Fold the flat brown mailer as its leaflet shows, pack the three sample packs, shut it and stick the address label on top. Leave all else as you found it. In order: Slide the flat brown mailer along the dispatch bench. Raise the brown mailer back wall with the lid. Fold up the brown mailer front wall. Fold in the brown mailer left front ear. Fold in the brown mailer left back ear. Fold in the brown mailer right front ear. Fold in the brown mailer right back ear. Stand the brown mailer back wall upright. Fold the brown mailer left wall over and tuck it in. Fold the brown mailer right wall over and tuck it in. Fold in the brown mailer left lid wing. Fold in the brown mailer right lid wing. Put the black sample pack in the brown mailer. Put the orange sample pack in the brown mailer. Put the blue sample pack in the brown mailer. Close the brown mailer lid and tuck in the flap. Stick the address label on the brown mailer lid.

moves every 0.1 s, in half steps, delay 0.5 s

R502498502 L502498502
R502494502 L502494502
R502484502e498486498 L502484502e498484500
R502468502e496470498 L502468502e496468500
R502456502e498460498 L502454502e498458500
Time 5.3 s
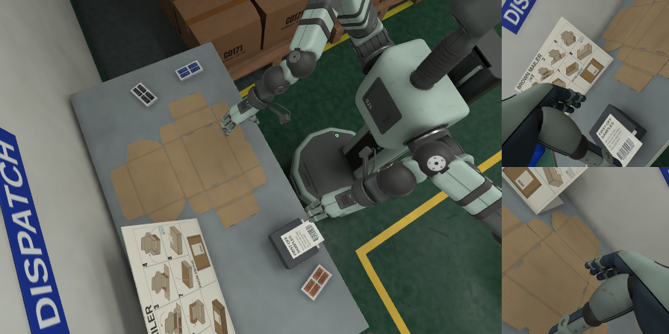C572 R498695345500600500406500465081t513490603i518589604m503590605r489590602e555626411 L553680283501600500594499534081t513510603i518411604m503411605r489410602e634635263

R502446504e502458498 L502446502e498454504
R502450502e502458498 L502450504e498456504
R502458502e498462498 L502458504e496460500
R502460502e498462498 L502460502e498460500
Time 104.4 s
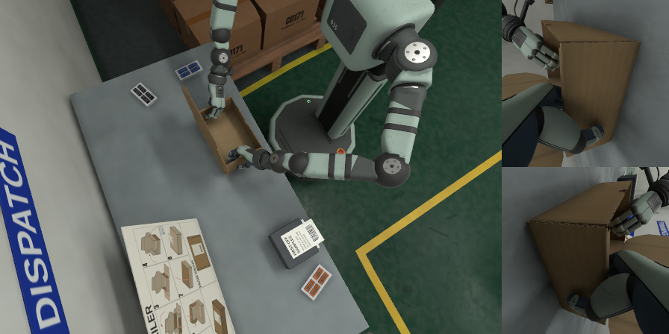C572 R468734378444579475542500409014t514526604i518553604m503553604r490555602e493639453 L495735329446579471548500412013t515472603i519447605m504446604r490446602e593668305

R514496457505532464500t500504500i500499500m500499500 L506492474554462506500
R514508455505534462500t501510498i499496499m501498499 L500498470556462507500t500501500i500499500m500499500r500498500
R516518457505534462500t500501500i500497500m500499500 L502498472558460507500t500502500i500498500
R515524459503534462500t501506499i500496500m500498500r500496500 L504498474556460507500
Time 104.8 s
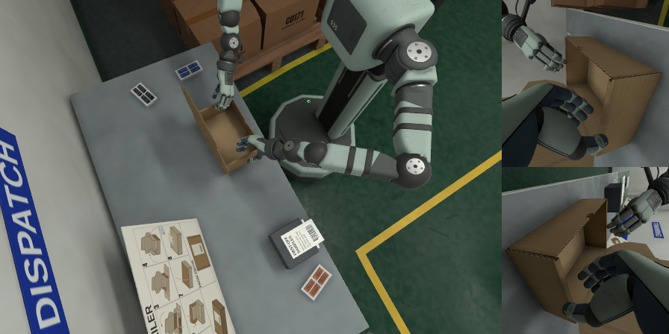C572 R477720382445580476540500408035t512516604i518564605m503562605r490563602e497626459 L504721333446580472550503413033t513483604i518438605m504437605r490438602e602662302

R515536459503536462500t500498501i500500501m500500501r500499500 L504498474554460506500
R513546459503534464500t500502500i500497500m500497500r500497500 L504498472556460507500e518524505
R513554461503530466500t500504499i500496499r500497500 L503498468556460507500
R511556467502526472500t502520494i499487497m500493498 L499500466556462507500
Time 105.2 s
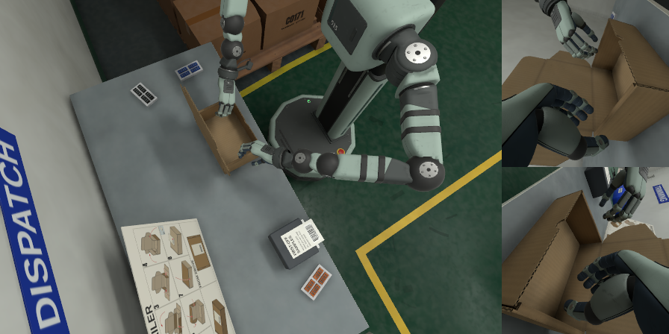C572 R481720373464593490516495401027t513522604i518561605m503561605r490561602e499624452 L505720328448585490571536439034t513484604i518438606m504437605r490437602e611664302

R508546481501516484500t500500501i500498500m500498500 L491498465556462507500
R505530492500506494500t500504500i500497500m500498500 L485496463556460507500t500501500i499499500m500498500r500499501
R504524502t499490503i500505501m500501501 L475490456556460507500t500504500i499496500m500496500r500496501
R500524506 L464488449556460505500
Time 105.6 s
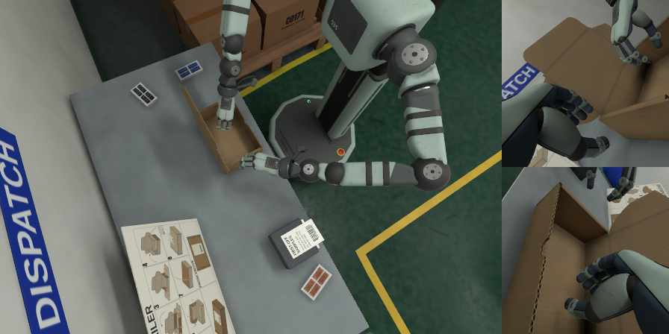C572 R485729364489599499490498401024t513522604i518558605m503559605r490558602e499632443 L506719323445583510581556483036t513485604i518436606m504436605r490436602e617668303

R500522506i500503501 L452484448556460505500
R500518506 L446480449556460507500t500501500e457522505
R499520508 L444480451554460506500e455522506
Rt499498500 L446482453556460505500e453518506
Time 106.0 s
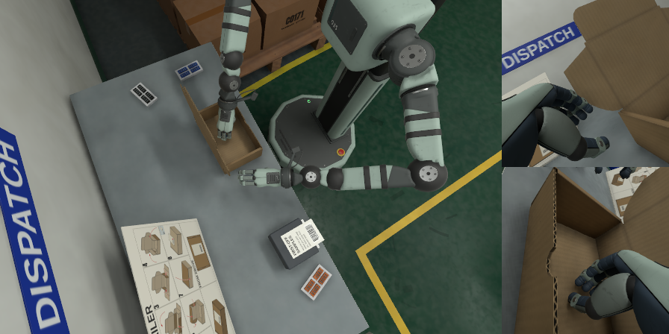C572 R487739360501600501479501402011t513530603i517552605m503555605r490556602e499642437 L503719314436573525576556532038t513486604i518436606m504435605r490435602e618671303

Rt499497500 L449482458556460505500
Ri501503501 L456482470552462504500
Rt499498501 L478486504538472503500
Rm500501501 L497492534520484502500
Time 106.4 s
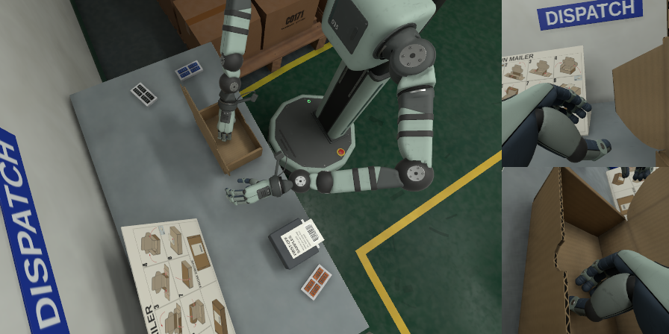C572 R486741360500600500479500402018t513525604i517554605m503555605r490556602e499645436 L492715303424557531558537572044t513489604i517432606m504432605r490432603e611675304

Rt498498501i500505501 L504496530
L501498512502498500500
hold
Rt497497501i500505501
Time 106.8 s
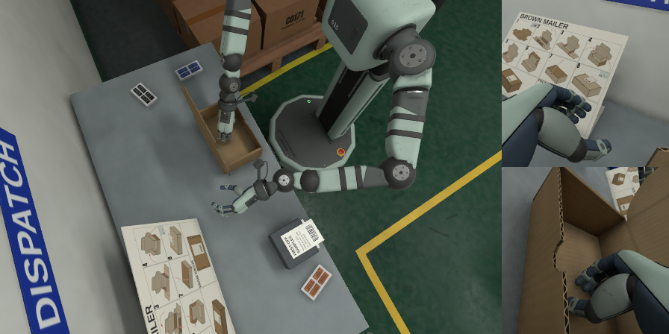C572 R486741360501600499479499402018t514523604i518553605m503555605r490556602e499645436 L482711295414543528533505594044t513489604i517432606m504432605r490432603e601678305

L500498504
Ri500505501 L503498512498498500500
Rt497496501i500505501 L510500523500496500500
L522502530500492500500
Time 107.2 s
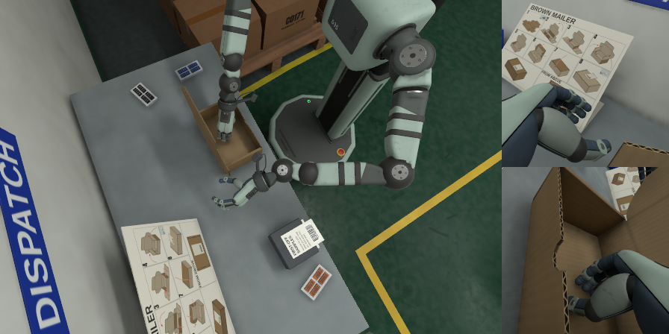C572 R486741360500600499479500402018t514524604i518554605m503555605r490556602e499645436 L482710300412541526528500596044t513489604i517432606m504432605r490432603e601678305

Rt496496501 L532500531500490500500
Rm501501501 L531498535500486500500
L527494538500480500500e504514504
L520494546500476500500
Rt496496500 L514496551500476500500t501504501m500499500r500499500
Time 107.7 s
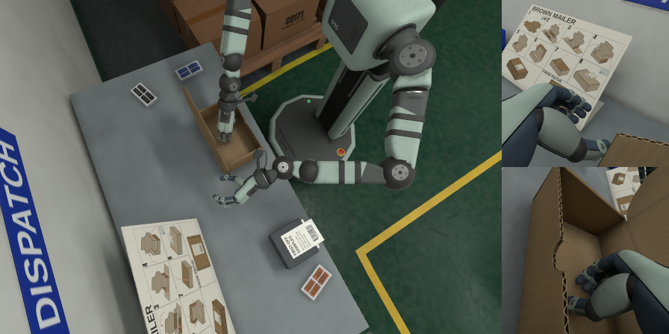C572 R486741360500600500479500402019t514524604i518555605m503555605r490556602e499645436 L484710302412541525527500596044t513489604i517432606m504432605r490432603e601678305

Rm500502500 L506494551500490502500t501506501i500498500m500498500r500498500
Rt496495500 L498490548500512506500t501506500
L489488537501538510500t501506500
Rm499502501 L484488529501558512500t502505499
